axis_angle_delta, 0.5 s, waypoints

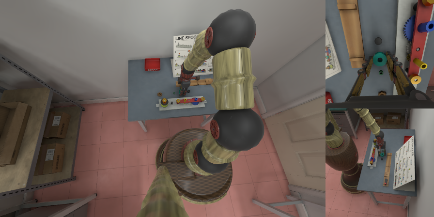R 509 21 26, 0 0 -100, -100 -6 0, 41. Camera 34 190 904, 36 -2 -93, -4 -100 0

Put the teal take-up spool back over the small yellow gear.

position: -0.9 -0.1 7.8; gripper: 3.2
